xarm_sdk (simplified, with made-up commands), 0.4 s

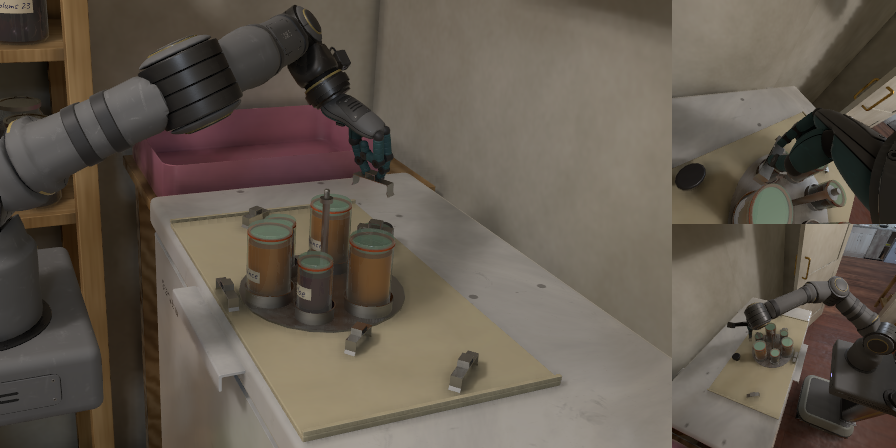R 588 103 164, 23 10 -97, 41 -91 1, 5, tips 13 27 105, 13 54 105, 5 37 56. Base. Camera 71 -927 562, 38 84 -39, 92 -39 5
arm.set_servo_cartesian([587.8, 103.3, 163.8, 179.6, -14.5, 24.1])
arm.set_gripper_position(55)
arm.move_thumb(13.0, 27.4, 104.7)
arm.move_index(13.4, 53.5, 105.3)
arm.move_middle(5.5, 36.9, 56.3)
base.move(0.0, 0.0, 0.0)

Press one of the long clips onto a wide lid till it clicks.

arm.set_servo_cartesian([536.2, 127.4, 161.5, 180.0, -14.0, 24.7])
arm.set_gripper_position(0)
arm.move_thumb(14.0, 38.4, 101.6)
arm.move_index(14.3, 42.4, 102.1)
arm.move_middle(5.5, 37.9, 52.8)
base.move(0.0, -0.1, 0.0)
